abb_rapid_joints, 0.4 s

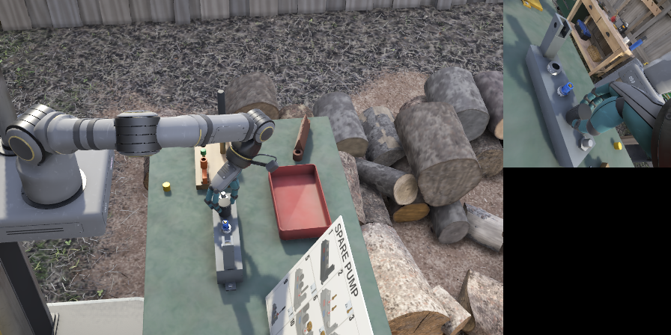R joints 30 71 58 78 123 -102 6, 456 -17 86, 0 1 -100, -87 -48 0, 27, tips 14 20 105, 21 60 106, 5 60 106. Torso joints 581. Base. Camera 453 -1074 1194, 5 73 -68, 100 -8 -1
MoveAbsJ [30.1,70.9,57.8,78.1,122.8,-101.6,6.4], vmax, fine, tool0;
g_MoveTo 27.5;
Set_thumb [14.4,19.5,104.5];
Set_index [21.2,59.5,105.7];
Set_middle [5.0,59.7,105.6];
Set_torso [581.3];
Set_base [0.0,0.0,0.0];

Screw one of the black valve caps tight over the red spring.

MoveAbsJ [34.7,60.8,59.2,104.8,97.4,-88.7,-26.2], vmax, fine, tool0;
g_MoveTo 34.2;
Set_thumb [13.4,16.1,104.5];
Set_index [21.2,62.4,105.7];
Set_middle [5.0,62.2,105.6];
Set_base [-0.1,-0.1,0.0];
